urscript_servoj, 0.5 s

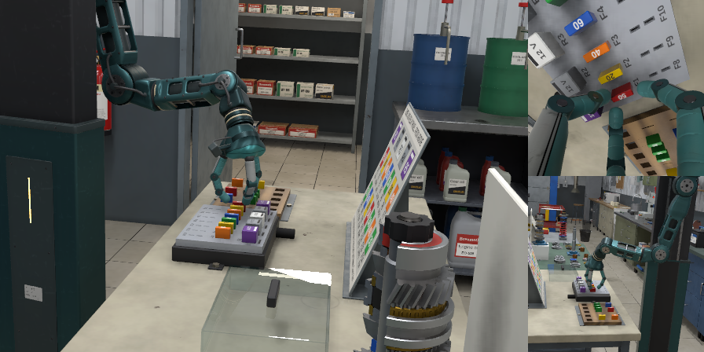R joints 91 8 93 -29 -69 -131, 22 -408 79, 1 -6 -100, 73 68 -4, 30, tips 0 -16 152, 32 19 152, -14 8 152. Torso joints 812. Base. Camera -1278 -896 480, 92 31 -25, 33 -94 5
servoj([1.5957, 0.1360, 1.6222, -0.5002, -1.2108, -2.2859])
rq_move(203)
set_thumb([0.000, -0.016, 0.152])
set_index([0.032, 0.019, 0.152])
set_middle([-0.014, 0.008, 0.152])
set_torso([0.812])
set_base([0.000, 0.000, 0.0000])

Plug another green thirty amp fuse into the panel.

servoj([1.3627, 0.1501, 1.7140, -0.5909, -1.4551, -2.1491])
rq_move(204)
set_index([0.032, 0.018, 0.152])
set_base([0.000, 0.000, 0.0002])
